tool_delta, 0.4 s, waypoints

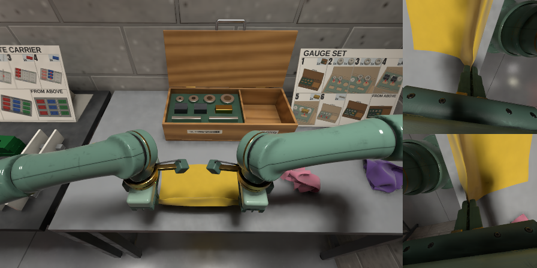R 107 489 188, -1 100 0, 2 0 100, 2. L -123 492 191, 1 100 -1, 0 -1 -100, 2. Base. Head 0 50. Camera 602, 0 77 64, 100 0 0

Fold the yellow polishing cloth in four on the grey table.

R502539506500501500498 L501454510500500500498 B500500500
